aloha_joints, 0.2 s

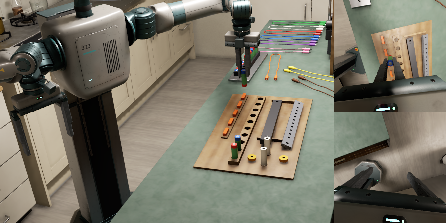R joints 125 70 -107 121 109 -98 51, 456 -392 268, 0 0 -100, 0 -100 0, 128. L joints 82 85 -72 126 -85 97 -21, 415 466 168, 1 -1 -100, 89 45 1, 20. Torso joints 703. Base. Camera 1668 -799 960, -73 50 -47, 61 78 -11
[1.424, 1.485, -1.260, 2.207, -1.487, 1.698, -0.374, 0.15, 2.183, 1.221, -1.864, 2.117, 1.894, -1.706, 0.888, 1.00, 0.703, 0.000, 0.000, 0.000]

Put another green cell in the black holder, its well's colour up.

[1.417, 1.674, -1.245, 2.223, -1.455, 1.692, -0.540, 0.00, 2.182, 1.221, -1.864, 2.117, 1.893, -1.707, 0.888, 1.00, 0.703, 0.000, 0.000, 0.000]
